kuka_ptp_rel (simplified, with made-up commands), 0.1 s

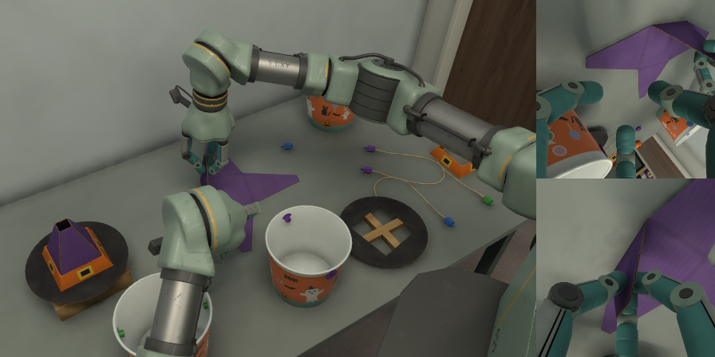R joints 80 31 -68 64 -142 116 -54, 641 -257 889, 7 8 -99, -71 -70 -11, 0, tips 0 -7 147, 7 6 146, -6 5 147. L joints 63 8 -56 97 -148 96 33, 521 -134 920, 21 -61 -77, 94 -8 32, 44, tips 0 30 147, 26 -15 146, -26 -15 146. Torso joints 307. Base. Camera 218 332 1594, 31 -63 -72, -89 -46 2

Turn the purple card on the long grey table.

R: PTP_REL {A1 -0.81, A2 1.24, A3 0.50, A4 3.84, A5 -0.93, A6 0.90, A7 6.35}
L: GRIP(44.4)
